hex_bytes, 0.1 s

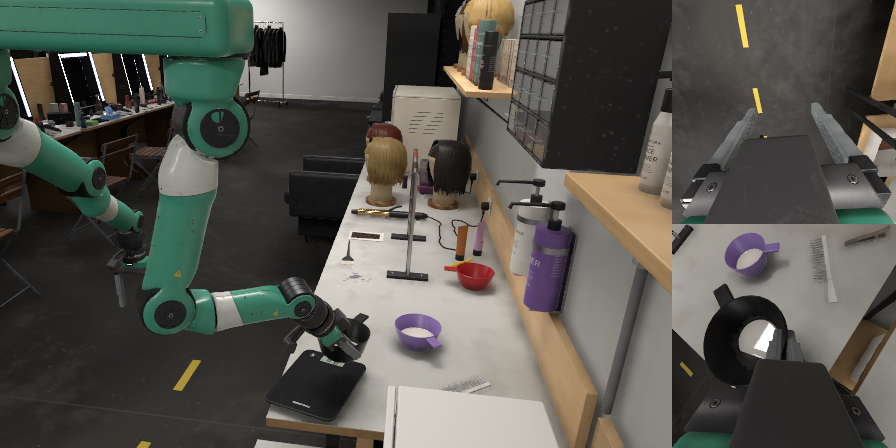R 58 657 978, 49 76 43, 37 27 -89, 7. L -524 723 1281, 0 100 0, 99 0 -14, 80. Base. Camera 782, 1 35 94, 100 -3 0

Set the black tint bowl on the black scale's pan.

784818798800800800FED800800800800800800000800800800
